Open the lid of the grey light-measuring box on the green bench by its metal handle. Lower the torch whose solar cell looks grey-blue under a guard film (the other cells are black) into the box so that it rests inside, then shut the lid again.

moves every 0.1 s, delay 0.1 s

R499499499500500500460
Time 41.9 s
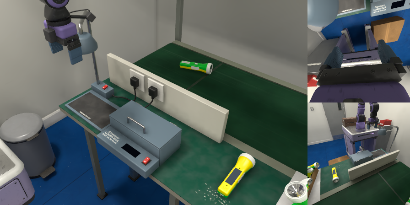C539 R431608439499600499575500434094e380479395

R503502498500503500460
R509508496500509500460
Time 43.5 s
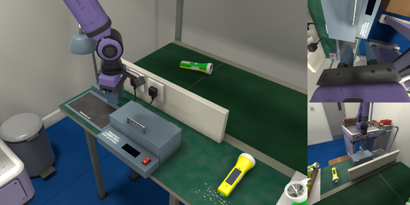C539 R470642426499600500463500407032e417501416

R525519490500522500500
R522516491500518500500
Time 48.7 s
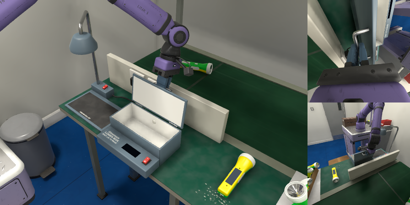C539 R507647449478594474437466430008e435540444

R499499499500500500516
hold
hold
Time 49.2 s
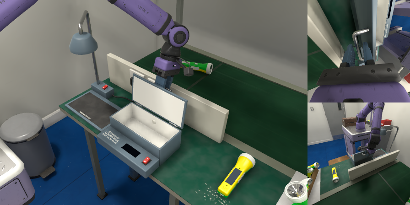C539 R507647449478594474437466430024e435540444

R500492502501499500500
R502485503
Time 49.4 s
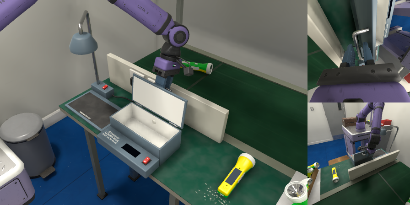C539 R507647449478594474437466430024e435540444

R510477497501497500500
R519474487502493500500
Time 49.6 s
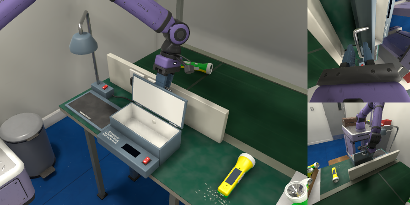C539 R508644450478594475438466429024e434539444

R527479474503486500500
R531489462505479500500
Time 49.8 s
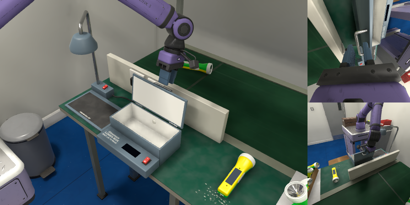C539 R512639448479594475441467426024e436537441

R532497457506476500500
R533497455506475500500
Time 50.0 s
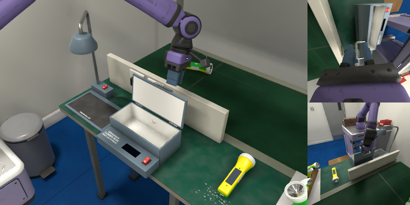C539 R519636440482595475454470417024e439536435

R532497456506475500500
R532497455506475500500
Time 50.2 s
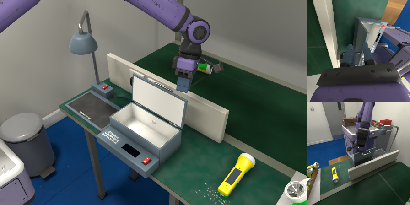C539 R526636431486596477471474408024e444535428

R532499456506475500500
R531502456506475500500
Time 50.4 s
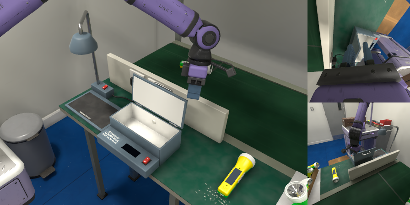C539 R534636421490597479489478403024e448535420

R530507456506475499500
R528513456506475499500
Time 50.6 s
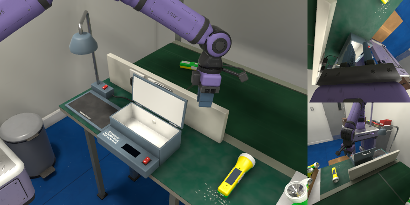C539 R541636412493598482507483402024e453537412

R524520457507475500500
R521526459507475500500
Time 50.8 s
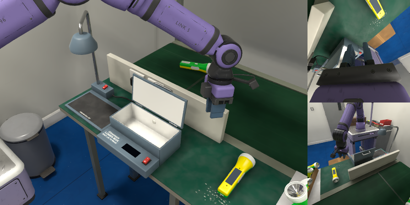C539 R547639402496599486526487404024e457540403

R517532463506475500500
R512538467506475499500
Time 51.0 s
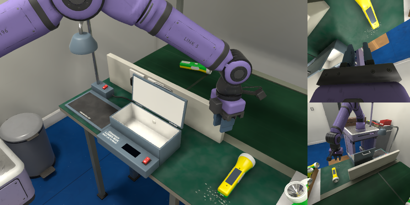C539 R552645393498600491543492410024e462545394

R507538473505478499500
R504534479505481499500
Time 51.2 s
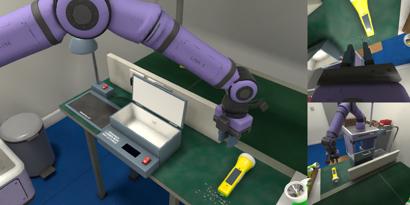C539 R555654386499600495559496420024e466551386

R501525488503487500500
R499517491501494500500
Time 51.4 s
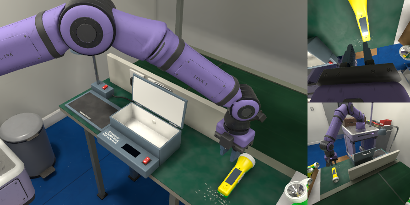C539 R557662382500600499571499429024e468556380

R499508497501498500500
hold
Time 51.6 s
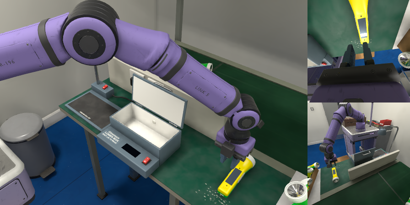C539 R557666380499600500574500433024e469559378

hold
R498499500
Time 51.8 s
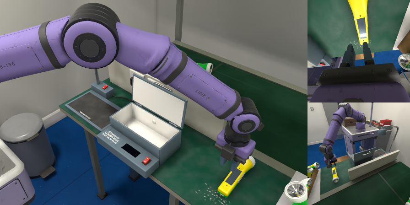C539 R557667379499600500575501433024e470560378

R499499500500500499538
R502505500
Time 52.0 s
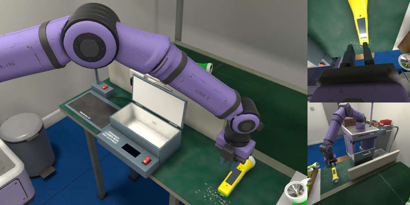C539 R557667379499600500575501433024e470560378

R505512501
R508522501
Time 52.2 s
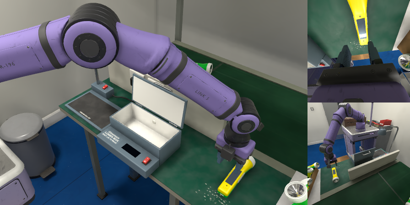C539 R558668379500600500575500433057e470561378

R511527501
R508531501
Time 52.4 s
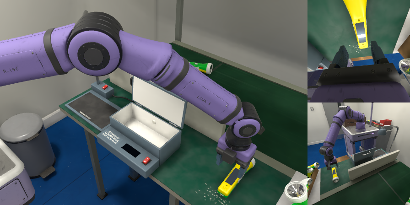C539 R559673379500600500575500433062e471567378

R504529500
R501521500
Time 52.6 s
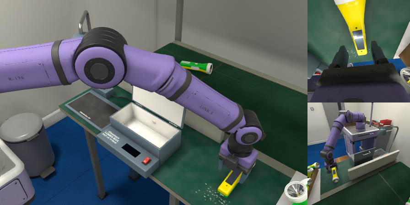C539 R562680380500600500575500433062e473575378

R499514500
R498506500
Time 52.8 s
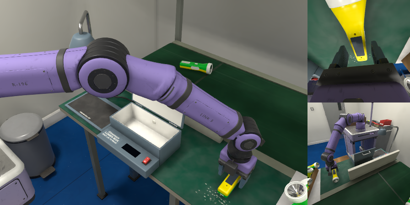C539 R562685380500600500575500433062e473580378

R499501500
hold
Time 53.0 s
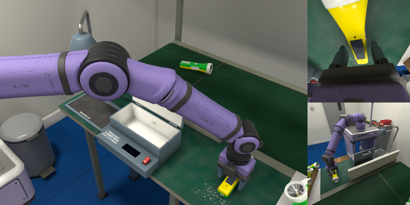C539 R562687380500600500575500433062e474581378

hold
R499498500500500500464
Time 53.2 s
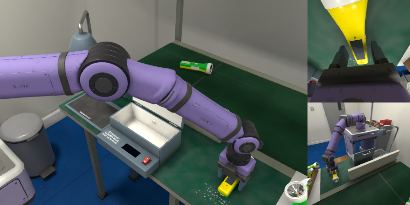C539 R562687380500600500575500433062e474582378

hold
hold
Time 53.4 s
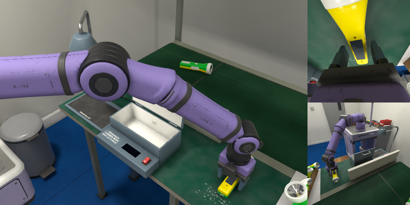C539 R562687380500600500575500433052e474582378

hold
R498498500
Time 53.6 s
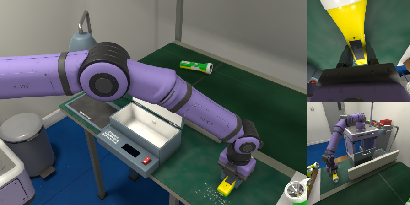C539 R562687380500600500575500433035e474582378

R498492500
R498484500
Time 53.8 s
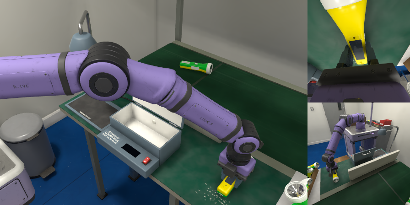C539 R562687380500600500575500433035e474582378

R492474502500505500500
R482469506500512500500
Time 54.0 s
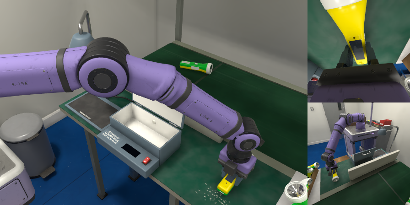C539 R562683380500600500574500433035e473579378

R472464510500518500500
R464463512500522501500
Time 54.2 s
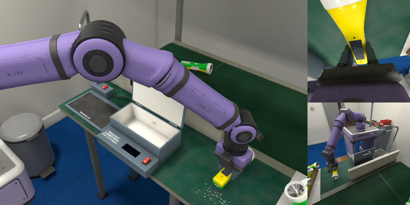C539 R557677381500600500566500425035e472570379

R459464516500525501500
R457469519500525500500
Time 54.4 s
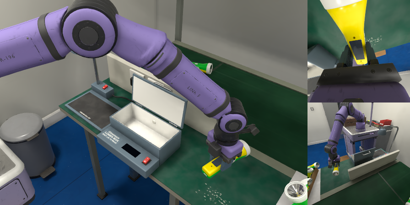C539 R549669384500600500552500415035e468557383

R455474524500525500500
R454480528500525501500
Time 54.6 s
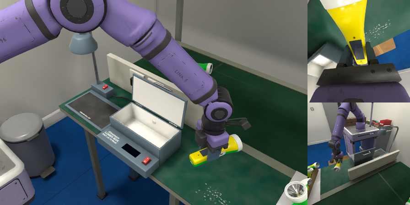C539 R540663388501600500535500406035e463545387

R454486532500525501500
R455490533500525501500
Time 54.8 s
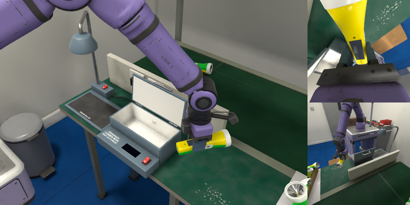C539 R530659395500600500516500401035e458536393

R456494534501525500500
R455496536501525500500
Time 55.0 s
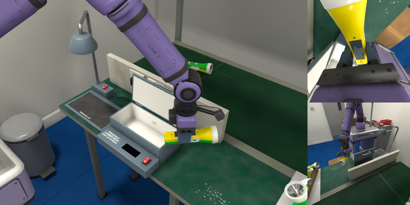C539 R521658402500600500498500400035e453531400

R456498536500525500500
R458501536500524501500
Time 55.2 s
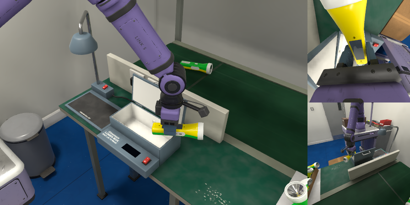C539 R511658409500600500479500402035e448526407

R458505536500524501500
R459508535500524500500e479498538
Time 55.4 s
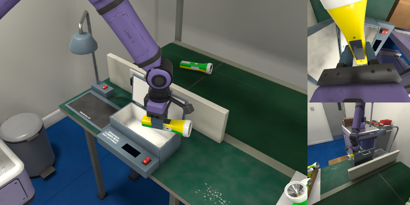C539 R502658417500600500461500408035e443524414

R465510532500522500500
R472512527500518500500
